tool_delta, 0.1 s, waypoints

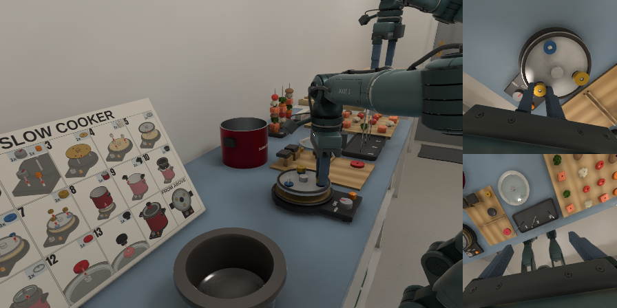R 476 112 967, 0 100 0, 70 0 71, 110. L 201 326 618, 0 100 -1, 10 1 100, 22. Base. Camera 399, -2 38 92, 100 4 0

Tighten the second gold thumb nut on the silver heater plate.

R501499501 L500500504500499586494 B499500500
